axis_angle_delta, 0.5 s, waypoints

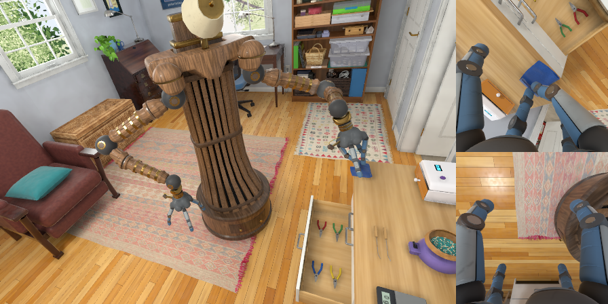R 291 -399 517, 0 0 -100, 0 100 0, 195, tips 0 -110 179, 109 0 179, 0 109 179, -109 0 179. L 717 444 840, 44 18 -88, -63 -64 -45, 0, tips 0 11 182, 118 0 176, 0 -7 183, -118 0 176. Camera 1330 -375 1632, -78 23 -58, 39 91 -16

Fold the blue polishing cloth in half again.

right position: 0.0 0.0 0.0; rotation: 0.47 -0.88 -0.01 0.1; thumb: 0.0 0.0 0.0; index: 0.0 0.0 0.0; middle: 0.0 0.0 0.0; ring: 0.0 0.0 0.0
left position: -1.5 -1.9 -2.8; rotation: 0.71 -0.71 -0.01 15.2; thumb: 0.0 -1.3 -0.7; index: -0.1 0.0 0.0; middle: 0.1 1.5 -0.7; ring: 0.0 0.0 0.0
